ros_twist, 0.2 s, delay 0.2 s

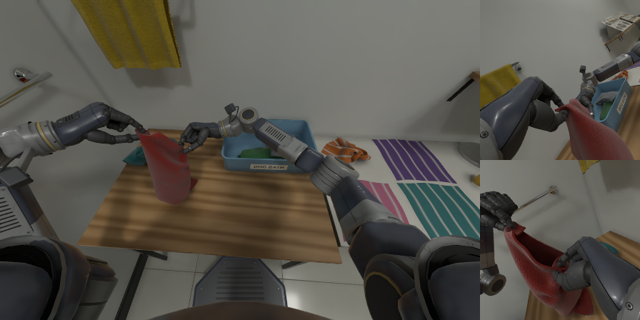R 460 185 221, -70 60 -38, 60 79 14, 0, tips 16 38 123, 17 56 125, 7 45 62, -10 43 56, -22 42 51. L 411 259 335, 41 -54 -74, -50 55 -67, 0, tips 16 -39 123, 16 -57 124, 6 -45 62, -10 -43 56, -22 -42 51. Base. Head 0 52. Camera 108 1 615, 61 0 -79, 0 -100 0

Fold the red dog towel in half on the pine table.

right_twist: {linear: {x: -0.018, y: -0.043, z: 0.010}, angular: {x: -0.20, y: -0.18, z: -0.35}}
right_gripper: {position: 0.000}
right_thumb: {thumb_x: 0.000, thumb_y: 0.000, thumb_z: 0.000}
right_index: {index_x: 0.000, index_y: 0.000, index_z: 0.000}
right_middle: {middle_x: 0.000, middle_y: 0.000, middle_z: 0.000}
right_ring: {ring_x: 0.000, ring_y: 0.000, ring_z: 0.000}
right_little: {little_x: 0.000, little_y: 0.000, little_z: 0.000}
left_twist: {linear: {x: -0.007, y: 0.020, z: -0.022}, angular: {x: -0.01, y: 0.12, z: 0.32}}
left_gripper: {position: 0.000}
left_thumb: {thumb_x: 0.000, thumb_y: 0.000, thumb_z: 0.000}
left_index: {index_x: 0.000, index_y: 0.000, index_z: 0.000}
left_middle: {middle_x: 0.000, middle_y: 0.000, middle_z: 0.000}
left_ring: {ring_x: 0.000, ring_y: 0.000, ring_z: 0.000}
left_little: {little_x: 0.000, little_y: 0.000, little_z: 0.000}
cmd_vel: {linear: {x: 0.000, y: 0.000}, angular: {z: 0.00}}
head: {pan: 0.00, tilt: 0.00}
